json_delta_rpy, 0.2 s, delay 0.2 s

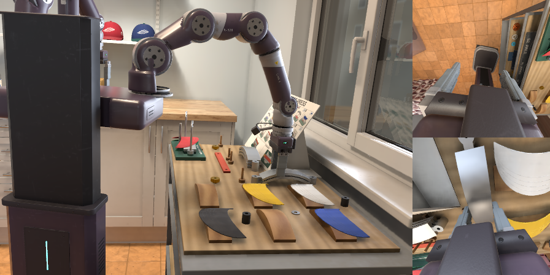R 224 -594 60, 0 0 -100, -97 -26 0, 50. L 393 130 290, 0 0 -100, 0 -100 0, 94. Base. Camera -1018 -489 455, 97 11 -24, 13 -99 6

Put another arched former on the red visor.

{"right": {"position": {"x": 0.8, "y": 0.5, "z": 16.8}, "grip": 0.42}}
